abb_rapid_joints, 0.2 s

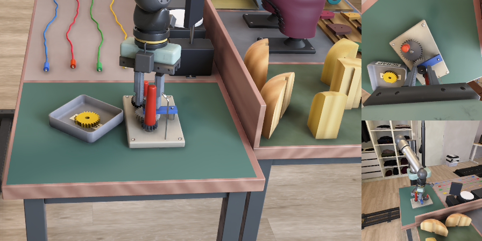R joints 40 44 48 103 -46 54 -35, 556 -69 58, 0 -9 -100, 91 -42 4, 27. Torso joints 454. Camera 426 -1066 642, 17 83 -53, 99 -15 8
MoveAbsJ [39.9,44.1,47.6,102.7,-46.5,54.4,-35.2], vmax, fine, tool0;
g_MoveTo 27.4;
Set_torso [453.8];

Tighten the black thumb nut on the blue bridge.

MoveAbsJ [42.9,46.8,52.5,102.3,-50.3,57.4,-58.9], vmax, fine, tool0;
